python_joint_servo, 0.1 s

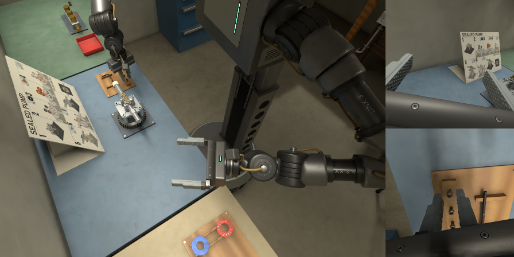R joints 86 38 -124 108 -56 -13 -126, 442 -291 50, 0 0 -100, 98 22 0, 22. L joints -30 76 -7 133 18 -3 -127, 457 332 304, 84 -54 -7, -55 -84 -5, 110. Torso joints 869. Base. Camera 553 571 868, -26 -47 -84, -88 48 1
right.servo_j([1.508, 0.668, -2.164, 1.883, -0.973, -0.228, -2.204])
right.gripper.move(0.022)
left.servo_j([-0.519, 1.330, -0.122, 2.322, 0.312, -0.052, -2.213])
left.gripper.move(0.110)
torso.move(0.869)
base.move(0.000, 0.000, 0.000)

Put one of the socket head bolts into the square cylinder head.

right.servo_j([1.490, 0.663, -2.166, 1.868, -0.960, -0.238, -2.213])
left.servo_j([-0.520, 1.331, -0.122, 2.323, 0.313, -0.052, -2.214])
